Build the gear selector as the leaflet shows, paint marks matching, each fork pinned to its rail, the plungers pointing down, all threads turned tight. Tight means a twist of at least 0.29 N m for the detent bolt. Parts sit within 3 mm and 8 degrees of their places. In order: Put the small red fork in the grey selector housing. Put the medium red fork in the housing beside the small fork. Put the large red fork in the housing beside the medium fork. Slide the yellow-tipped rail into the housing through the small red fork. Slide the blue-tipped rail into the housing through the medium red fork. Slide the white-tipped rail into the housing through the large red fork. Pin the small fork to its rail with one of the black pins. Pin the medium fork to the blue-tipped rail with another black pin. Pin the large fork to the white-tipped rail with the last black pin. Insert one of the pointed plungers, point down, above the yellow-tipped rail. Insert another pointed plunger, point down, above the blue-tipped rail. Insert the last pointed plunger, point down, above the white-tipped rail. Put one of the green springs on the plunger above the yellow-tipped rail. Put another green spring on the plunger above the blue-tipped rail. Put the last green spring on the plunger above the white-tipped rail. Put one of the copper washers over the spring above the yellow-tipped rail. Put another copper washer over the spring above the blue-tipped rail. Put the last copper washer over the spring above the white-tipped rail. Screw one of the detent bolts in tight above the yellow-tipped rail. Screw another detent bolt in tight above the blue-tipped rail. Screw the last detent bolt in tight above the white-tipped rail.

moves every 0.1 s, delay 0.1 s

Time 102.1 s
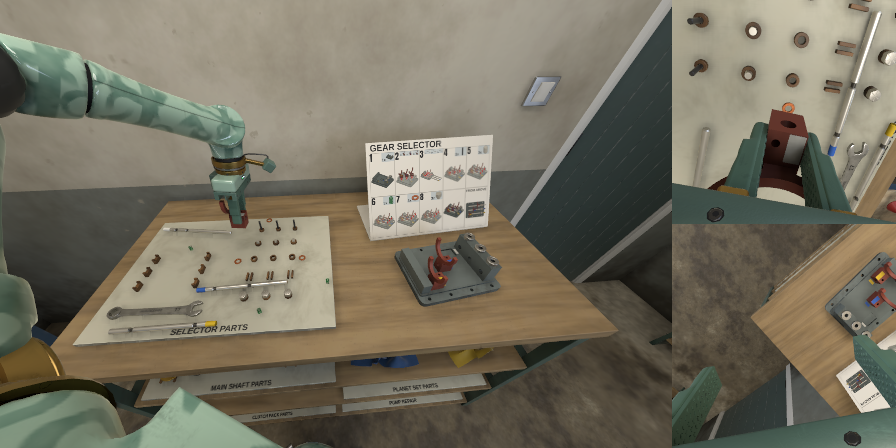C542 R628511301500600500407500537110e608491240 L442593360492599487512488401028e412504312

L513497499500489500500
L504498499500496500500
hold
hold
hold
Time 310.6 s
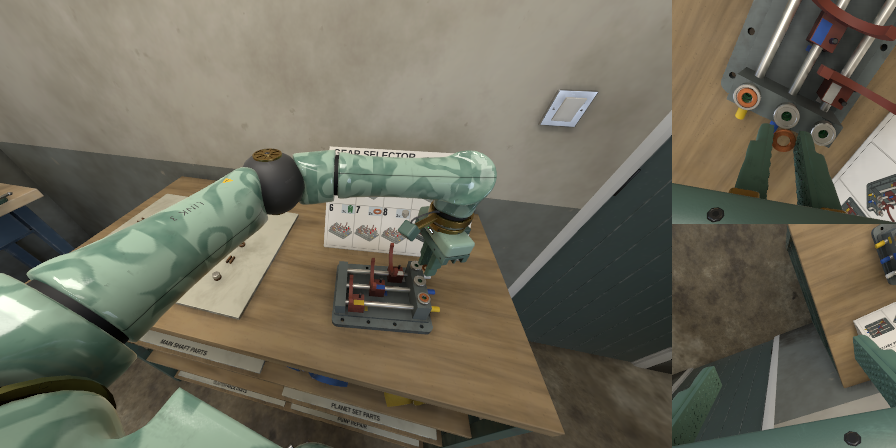C542 R627511301500600500407500537110e607491240 L550597322500600499484501599019e477540320

L499524501501499499500
L499519502
L499511501
hold
hold
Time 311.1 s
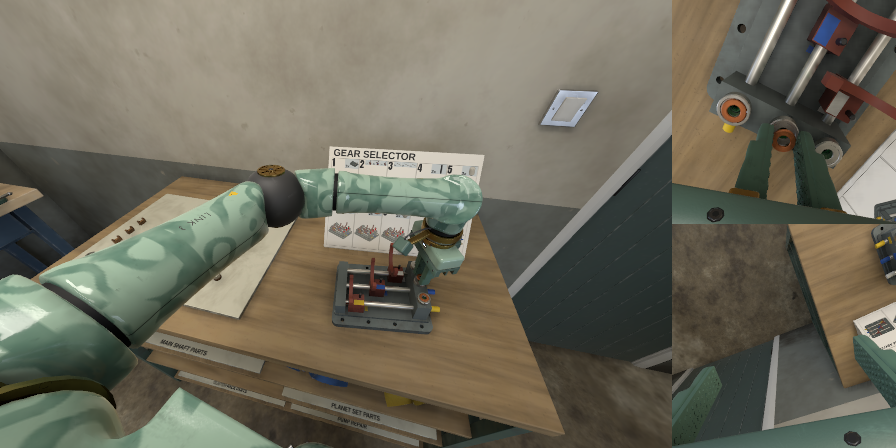C542 R627511301500600500407500537110e607491240 L550607323501600500483500599019e476547320

hold
L500501499
L500502499499500500500
L500503499
L500502499
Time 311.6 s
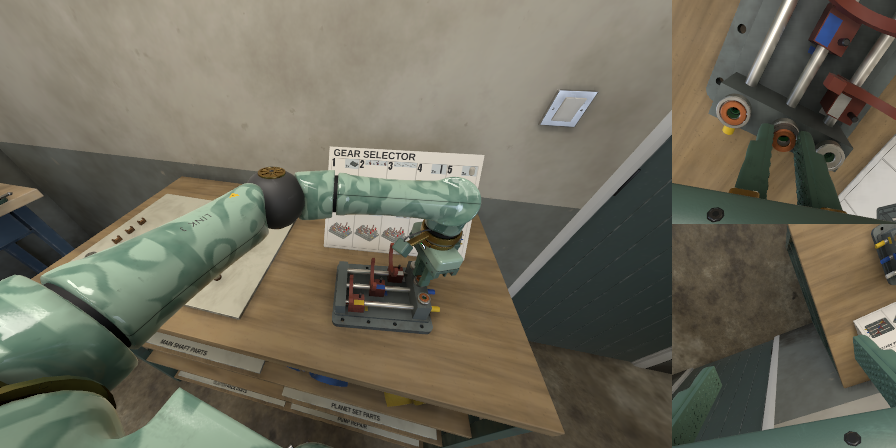C542 R627511301500600500407500537110e607491240 L550608323501600499483501599019e477547320

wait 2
L500500500
hold
L500500499500500500510
L499499499500500500508
hold
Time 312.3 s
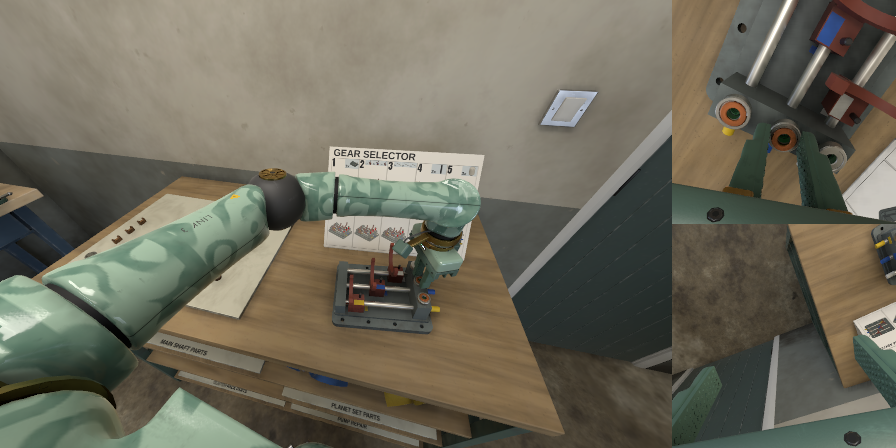C542 R627511301500600500407500537110e607491240 L550609323501600499483501599027e477548320

hold
L500500500
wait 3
L500487499
L496476500500500500509
L479478506501499500500
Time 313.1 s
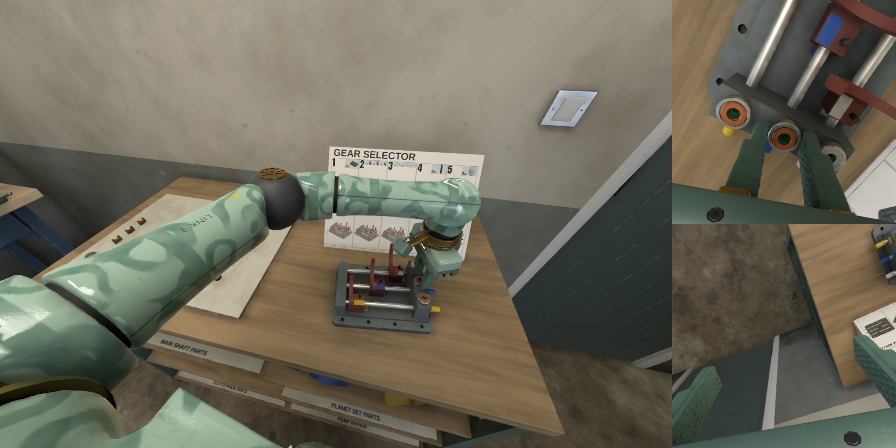C542 R627511301500600500407500537110e607491240 L550605323501600499483501599028e476545321

L461489512500497500500
L450496517500497500500
L447499517500497500500
L447500516499496501500
L447501517499496501500
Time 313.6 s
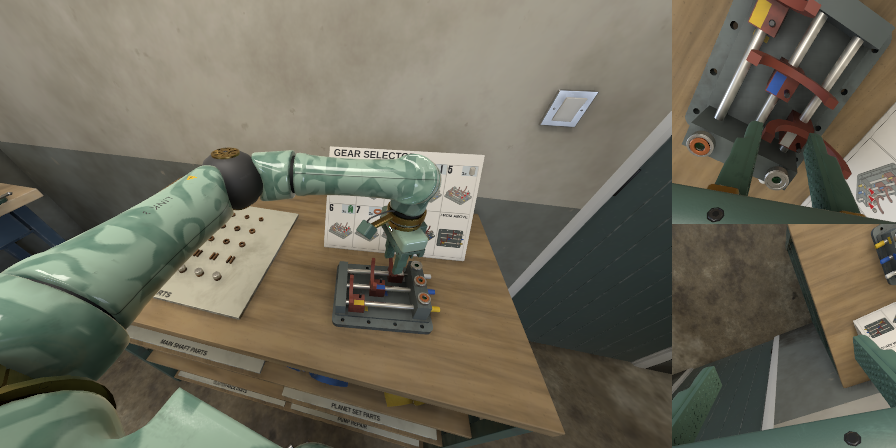C542 R627511301500600500407500537110e607491240 L528601330502600500479500598036e452542327

L447501517500497501500
L446501517500497501500
L446500517499496501500
L446500517499496500500
L447501516500496500500
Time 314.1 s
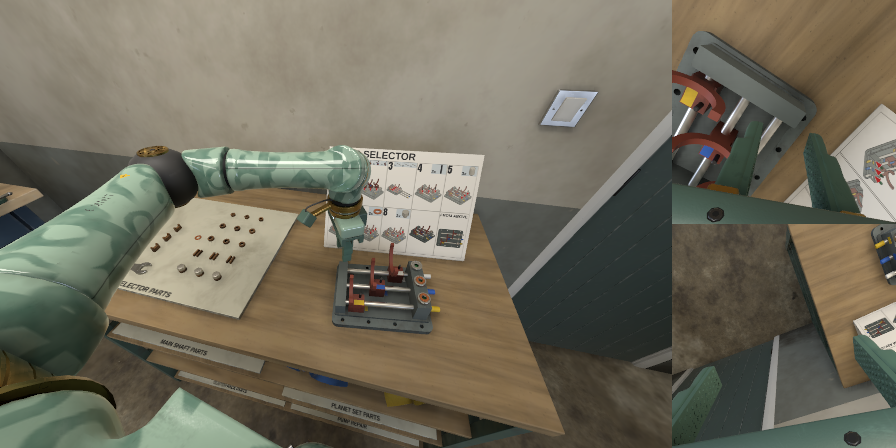C542 R627511301500600500407500537110e607491240 L501601340502600500472501596036e426542326

L447501516500496501500
L447501517500497501500
L447500517500497501500
L447500516500496501500
L448500516500496500500
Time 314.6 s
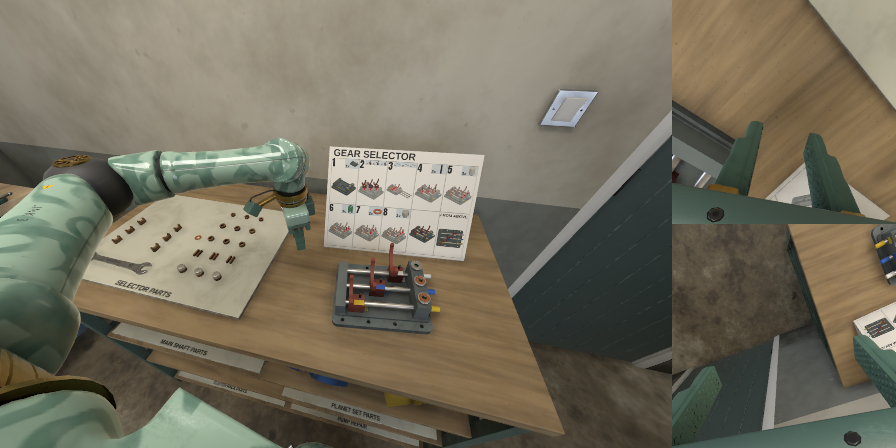C542 R627511301500600500407500537110e607491240 L472601349501600500466500594036e404543317

L448500516500497500500
L448500517500497501500
L448500517500496501500
L448500516500496500500
L448500516500496500500
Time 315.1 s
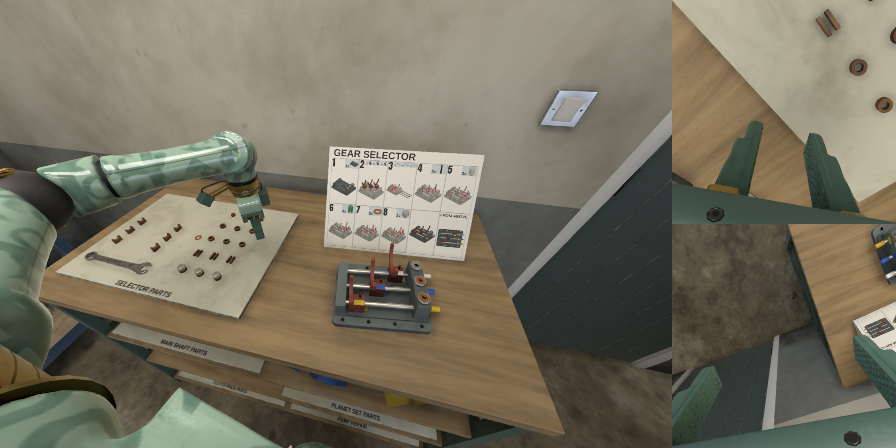C542 R627511301500600500407500537110e607491240 L445602359501600500460500592036e391542307

L448500516500496500500
L448500517501497501500
L448500517501497501500
L448500517500496501500
L448500517500496500500
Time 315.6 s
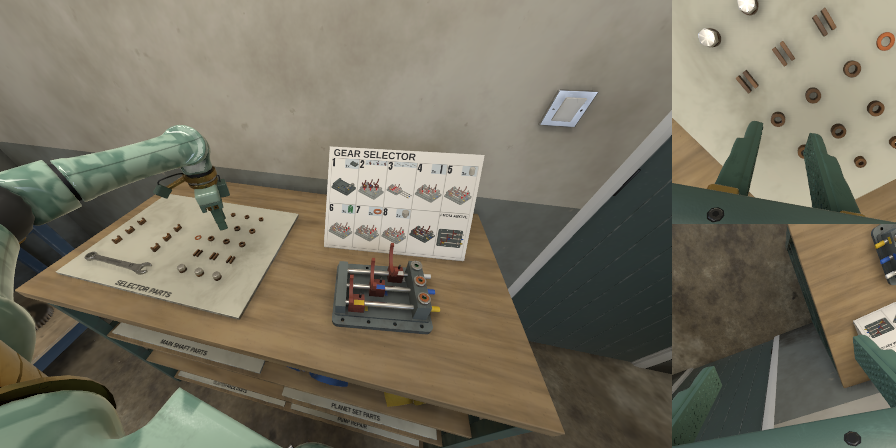C542 R627511301500600500407500537110e607491240 L417602368501600500454500589036e386542302

L449501517501496500500
L451506516501497501500
L461521513501498501500
L474535509501498501500
L487537505
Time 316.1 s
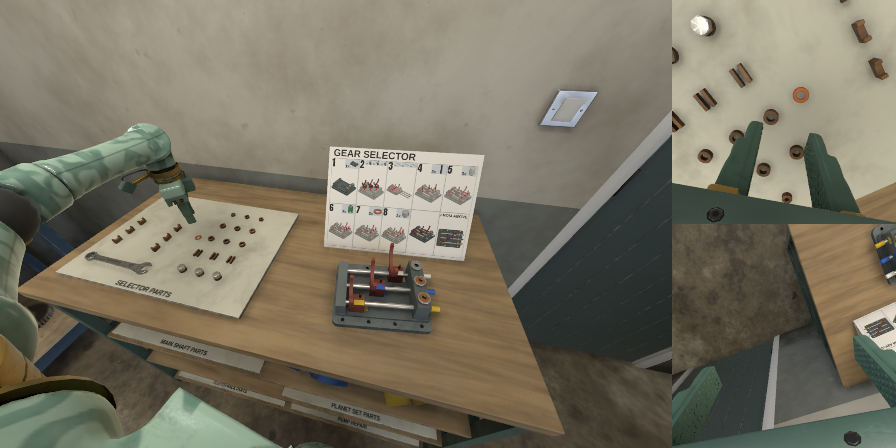C542 R627511301500600500407500537110e607491240 L392608376501600500449501586036e388546305

L496530502
L501517501
L501506500
hold
hold
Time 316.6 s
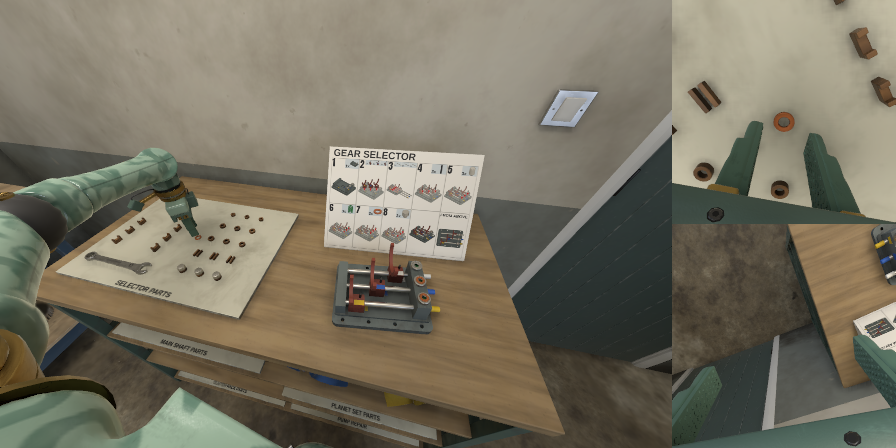C542 R627511301500600500407500537110e607491240 L390619377500600500448500586036e390549306

L500509500
L499518499500500501500
L500518499
L500512500
L500506500
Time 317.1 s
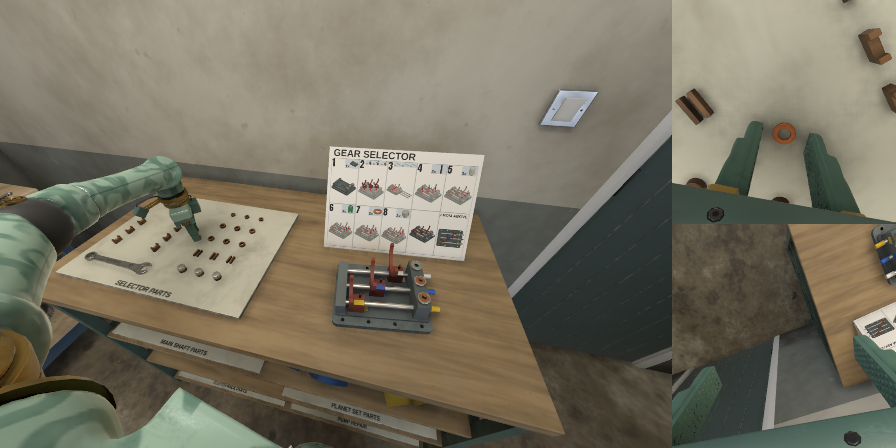C542 R627511301500600500407500537110e607491240 L390625377499600500449499586036e392552307

hold
hold
L500500500500500500464
hold
hold
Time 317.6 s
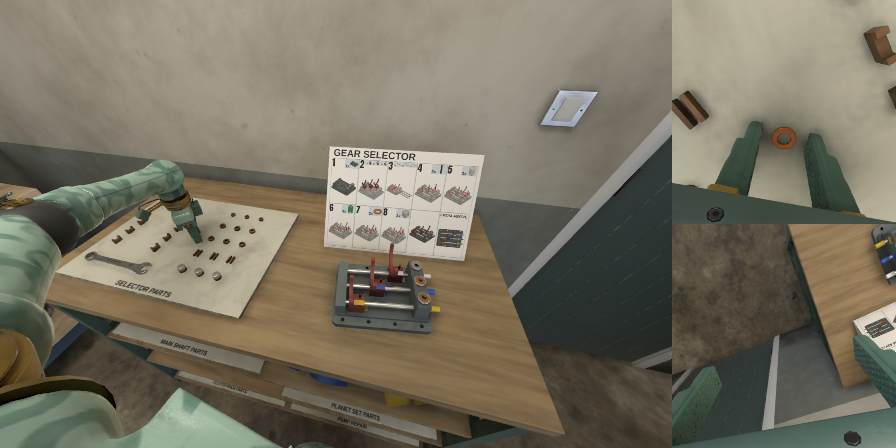C542 R627511301500600500407500537110e607491240 L390627377499600500448499586019e392552307

hold
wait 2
L500492499
L500482499
L500467499
L502456498e491481495
